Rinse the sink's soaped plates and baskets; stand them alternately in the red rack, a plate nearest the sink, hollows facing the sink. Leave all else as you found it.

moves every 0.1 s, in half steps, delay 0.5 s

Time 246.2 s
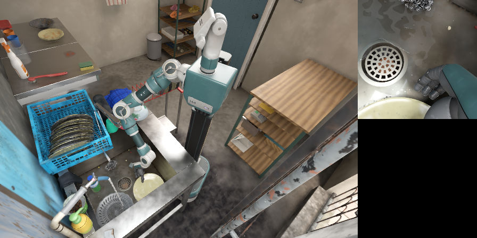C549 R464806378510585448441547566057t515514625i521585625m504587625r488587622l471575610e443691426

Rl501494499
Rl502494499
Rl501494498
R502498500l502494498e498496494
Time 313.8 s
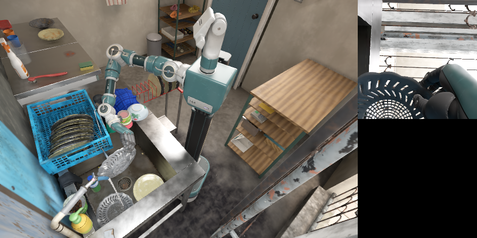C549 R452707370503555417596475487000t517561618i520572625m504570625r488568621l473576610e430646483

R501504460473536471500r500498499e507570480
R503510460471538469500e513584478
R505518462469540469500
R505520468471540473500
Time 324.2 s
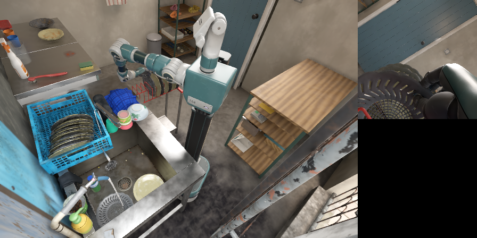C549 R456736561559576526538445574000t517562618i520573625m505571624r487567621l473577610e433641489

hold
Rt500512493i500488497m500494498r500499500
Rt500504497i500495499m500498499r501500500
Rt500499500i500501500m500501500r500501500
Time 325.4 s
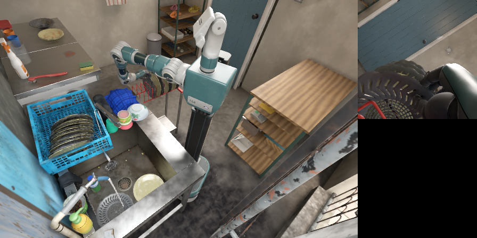C549 R456740561558577527539445573000t517559618i520575625m504573625r488569621l473579610e434645490

Rt500489500i501499500m500499500r500499500l500499501
Rt500495500i500497500m500497500r500497500l500497501
Ri500496500m500496500r500496500l500496501
Ri500495500m500495500l500496501
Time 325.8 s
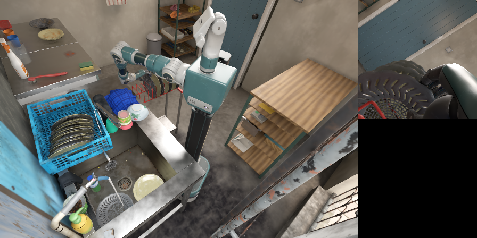C549 R457740561558577527539445573042t516530623i520588625m504586625r487582621l472592608e434645490

R500498498t500499500i500495500m500495500l500496501
R498494498i500495500l500496500
R494484496l500496500
R488472494l500496500
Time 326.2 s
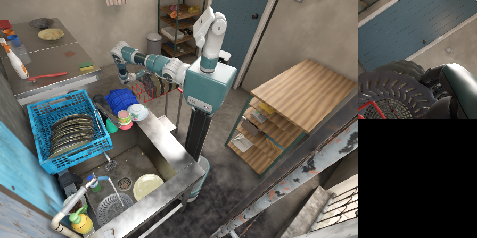C549 R456740561558577527539445573057t515515624i521588625m504586625r487583621l472592608e434645490

R480454493502498500500
R474436489
R479418477500502500500
R491410462498508504500
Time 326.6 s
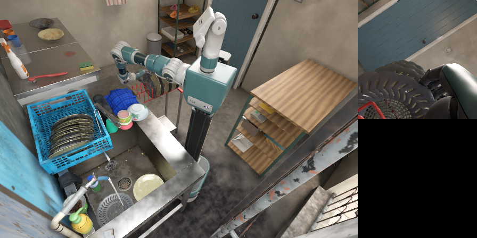C549 R456740561558577527539445573053t515513624i521582625m504581625r487581621l473586609e434645490

R514424436494520508500
R540448409488534512500
R557476392486542514500
R567496384484546512500
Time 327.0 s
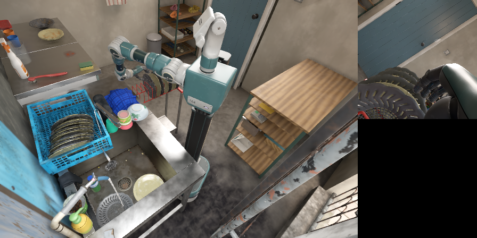C549 R451729559558577528539444573052t515513624i521581625m504581625r487581621l472583609e433637488

R569510380482548508500
R569514380480546507500
R567516380480544503500e515488520
R565518376480544501500
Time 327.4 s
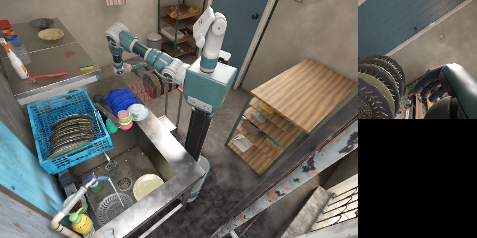C549 R455716544556582514554451568052t515513624i521581625m504581625r487581621l472583609e433618484

R561520374480542499500
R559520374480540497500
R557520370478536495500
R553520369478534495500
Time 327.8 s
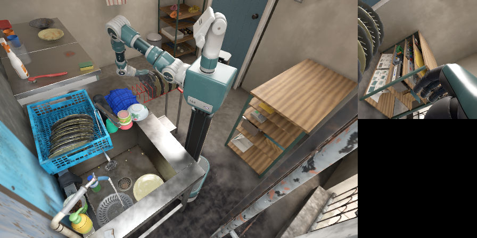C549 R467718522551585490575462554052t515513624i521581625m504581625r487581621l472583609e436609483

R549518369480532495500
R546518367480530493500
R540516365480526493500
R536516363482522492500
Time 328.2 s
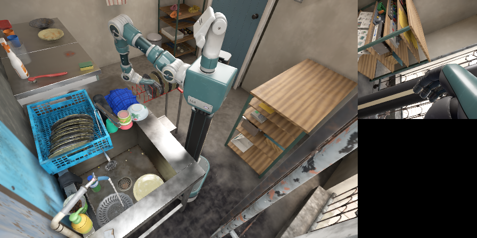C549 R480722492544582462589468533052t515513624i521581625m504581625r487581621l472583609e439608487

R532514361482518492500
R528514359482514494500
R522512359482510496500
R518512357482506500500
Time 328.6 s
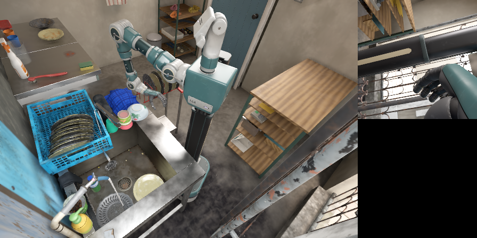C549 R490725464537573442593467518052t515513624i521581625m504581625r487581621l472583609e438615490

R512514358480500505500
R504518358480496511500
R496522360480492517500
R490526362481488523500
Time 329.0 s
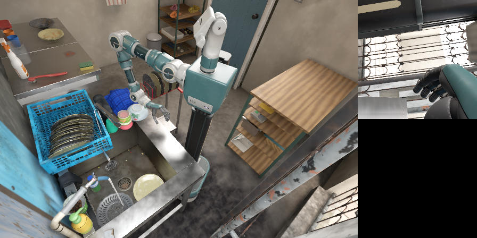C549 R495727435532564430593465511052t515513624i521581625m504581625r487581621l472583609e435628490

R483532372481482531500
R479538383481478537500e486560420
R475544401483474542500
R474548417485472548500
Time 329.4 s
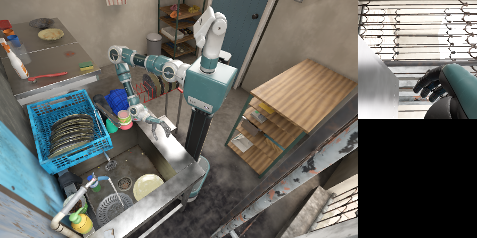C549 R496730406530555422594471516052t515513624i521581625m504581625r487581621l472583609e432646485

R474554437489470550500
R477558451489468550500
R477562463491464552500
R477564473491462552500
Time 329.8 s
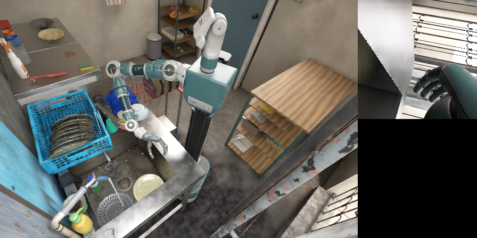C549 R492737380530551419595495532052t515513624i521581625m504581625r487581621l472583609e429663472

R476564485491460552500
R478564493491458552500
R478562499491456550500
R478560503491454548500e507500448
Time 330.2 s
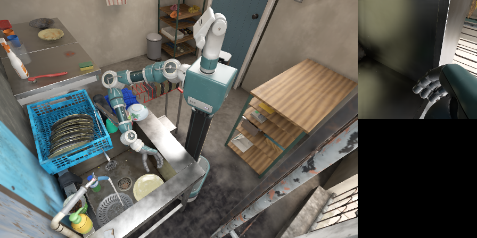C549 R486749367530554421580530551052t515513624i521581625m504581625r487581621l472583609e427668455

R476558507489452546500
R476556509489450544500
R476556513489450542500
R478554515487448540500
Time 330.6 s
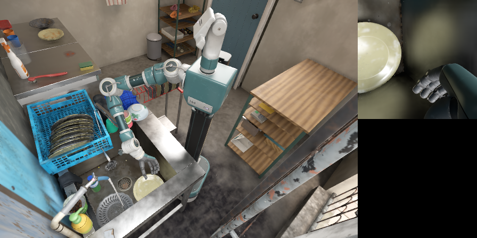C549 R481763364531560427545558568052t515513624i521581625m504581625r487581621l472583609e427669441

R478552517487444538500
R478550519487442536500
R478546519489444534500
R482540516489448530500e510514492
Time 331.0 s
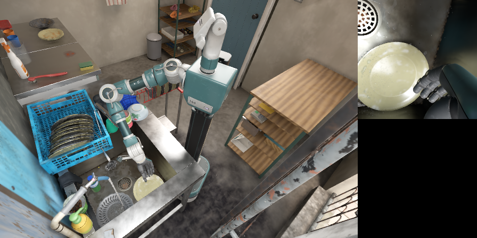C549 R477774366535565433505570571052t515513624i521581625m504581625r487581621l472583609e429670432

R488530512493458524500
R492520510494472516500
R498508506498486508500
hold
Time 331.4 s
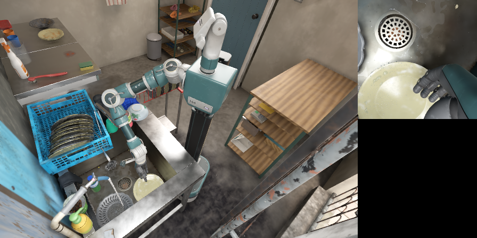C549 R472787370543570444454571554052t515513624i521581625m504581625r487581621l472583609e432674429

hold
R502500500
hold
hold
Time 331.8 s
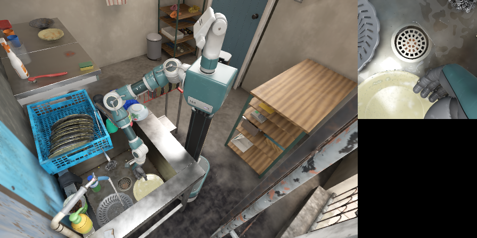C549 R469793373547574452432565535052t515513624i521581625m504581625r487581621l472583609e433677427

hold
hold
hold
hold
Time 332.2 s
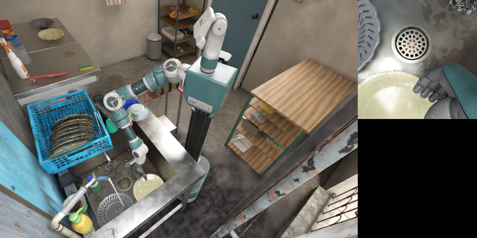C549 R469793373546575452432564534052t515513624i521581625m504581625r487581621l472583609e434677427

hold
hold
hold
hold
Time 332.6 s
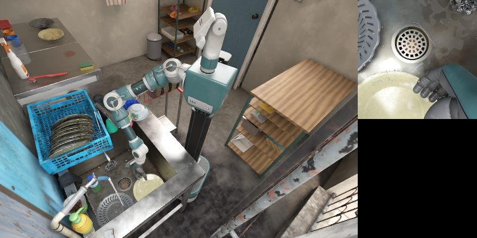C549 R469793373546575452432564535052t515513624i521581625m504581625r487581621l472583609e434677427

hold
hold
hold
hold
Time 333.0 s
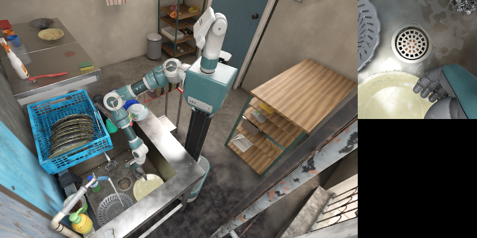C549 R469793373546575452432564535052t515513624i521581625m504581625r487581621l472583609e434677427

hold
hold
hold
hold
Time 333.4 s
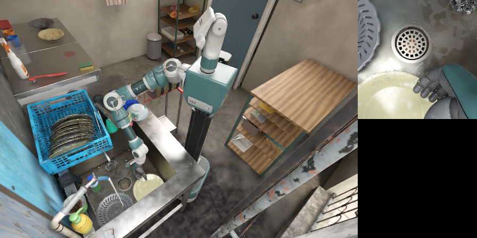C549 R469793373546575452432564535052t515513624i521581625m504581625r487581621l472583609e434677427

hold
hold
hold
hold
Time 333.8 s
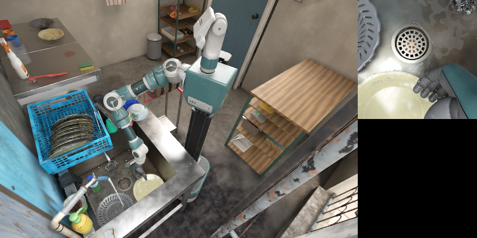C549 R469793373546575452432564535052t515513624i521581625m504581625r487581621l472583609e434677427

hold
hold
hold
hold
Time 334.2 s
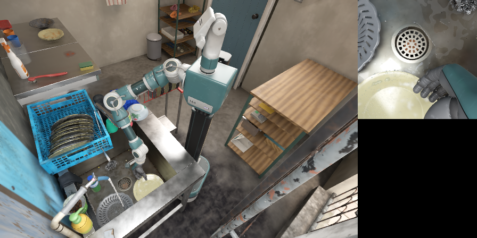C549 R469793373546575452432564535052t515513624i521581625m504581625r487581621l472583609e434677427

hold
hold
hold
hold
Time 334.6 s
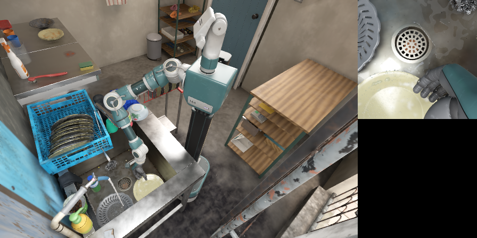C549 R469793373546575452432564535052t515513624i521581625m504581625r487581621l472583609e434677427

hold
hold
hold
hold
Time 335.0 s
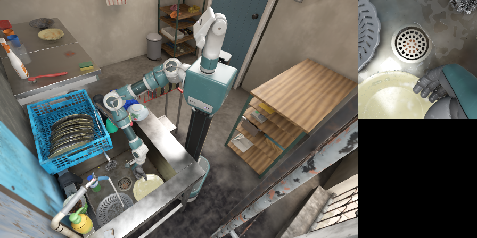C549 R469793373546575452432564535052t515513624i521581625m504581625r487581621l472583609e434677427

hold
hold
hold
hold
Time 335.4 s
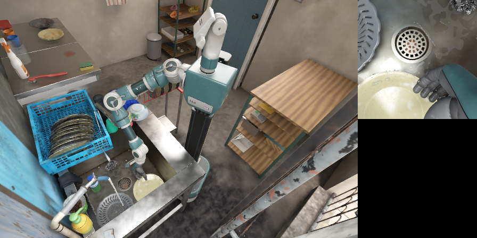C549 R469793373546575452432564535052t515513624i521581625m504581625r487581621l472583609e434677427

R500502504500506504500
R496504508502512508500
R492510514504524512500
R490514516506534516500
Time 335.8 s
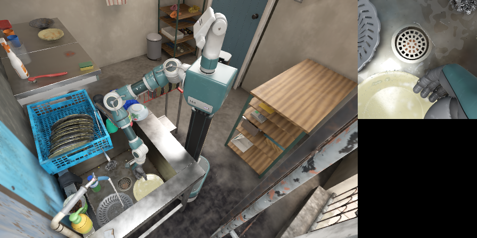C549 R469793373546575452432564535052t515513624i521581625m504581625r487581621l472583609e434677427

R489518520509540520500
R486520518509538520500
R490528514506532516500
R496536508504522512500
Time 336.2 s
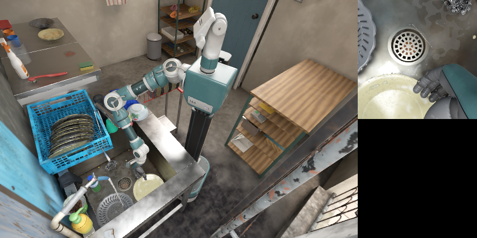C549 R468793374541577451432562539052t515513624i521581625m504581625r487581621l472583609e434678428

R502538502502512506500e526528481
R504538498e522522481
R502528498
R504516498
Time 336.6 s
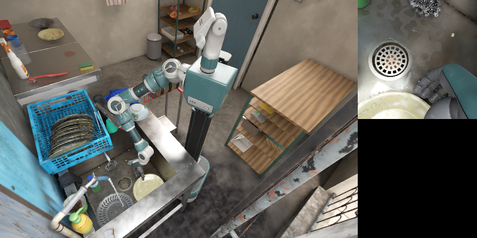C549 R464798377517583448438550560052t515513624i521581625m504581625r487581621l472583609e437684428

R502506500
hold
hold
hold
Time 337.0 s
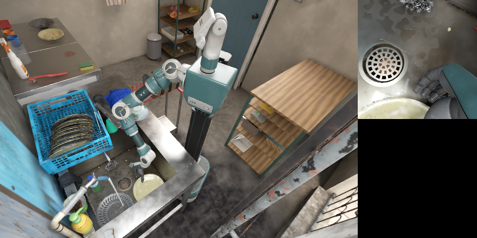C549 R464806377510585448441547565052t515513624i521581625m504581625r487581621l472583609e443690424

hold
hold
R500498502
hold
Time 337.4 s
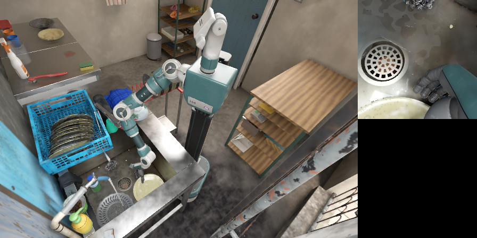C549 R464807377510585448441547565052t515513624i521581625m504581625r487581621l472583609e444691424

hold
hold
Ri500505500m500506500r500507500l499493501
hold
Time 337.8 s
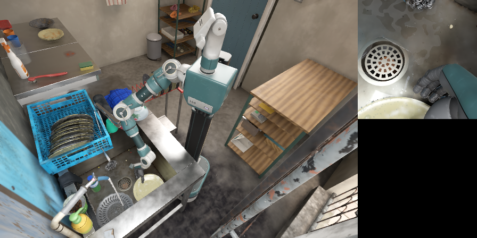C549 R464807377510585448441547565052t515513624i521581625m504581625r487581621l472583609e444691423

Rl499493501
Rl500493500
Rl500493500
Rl500493500
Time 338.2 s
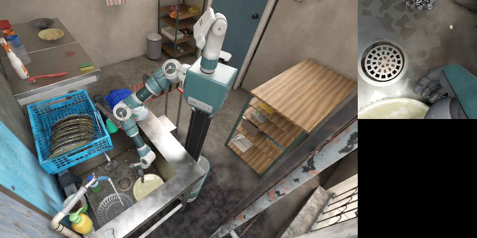C549 R464807378510585448441547565053t515513624i521581625m504581625r487581621l472583609e444691424

Rl500493500
Rl500493499
Rl501493499
Rl501493499
